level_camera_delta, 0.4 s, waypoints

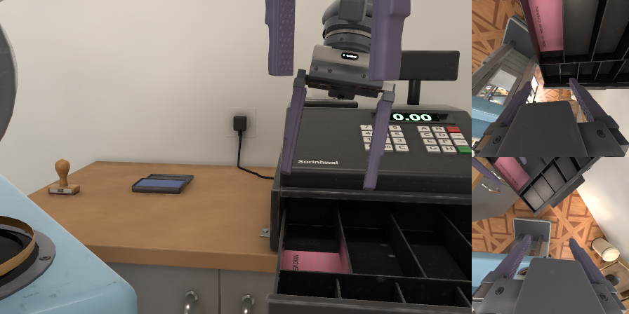R 61 2 330, 0 100 0, 60 0 -80, 80. L 102 123 517, -21 91 -37, 97 14 -19, 80. Camera 297, 0 20 98, 100 0 0

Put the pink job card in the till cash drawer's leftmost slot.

R500500500 L500497499500501501500
